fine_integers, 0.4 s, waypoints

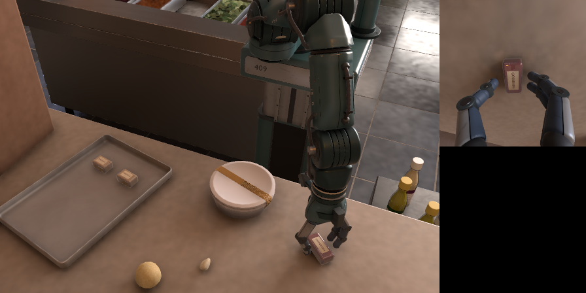R 500 215 26, 7 8 -99, -73 68 0, 45, tips 0 -30 122, 10 29 123, -10 29 123. Camera 1059 246 718, -70 -30 -65, -41 91 1
49980,21534,2599,-12106,27943,618,4470,0,-2996,12235,967,2914,12320,-967,2914,12320

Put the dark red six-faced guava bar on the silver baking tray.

50015,21525,1559,-12093,27920,621,3946,0,-2716,12210,967,2603,12317,-967,2603,12317
